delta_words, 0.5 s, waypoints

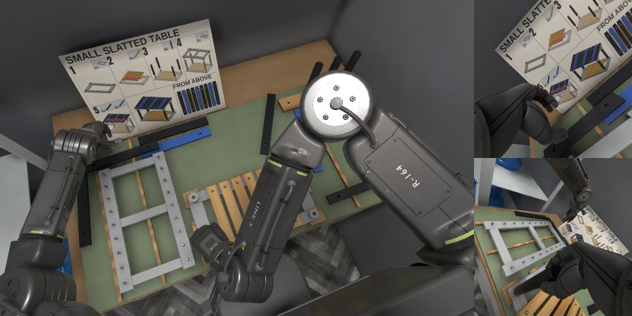R -57 646 48, -1 100 0, -70 0 71, 17, tips 13 22 105, 20 52 106, 5 51 105, -9 36 47, -18 35 42. L -358 710 340, 0 100 0, 35 0 -94, 38, tips 13 -14 104, 20 -65 105, 6 -64 105, -9 -34 55, -19 -34 49. Base. Camera 847, 2 92 38, 100 -2 0

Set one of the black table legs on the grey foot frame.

R right 4 up 25 away 7 tipaway 0 open 5t499498500i500503500m500504501r500500500l501499501 L near 1 close 1t500500500i500500500m500500500r500500500l500500500 B500500500
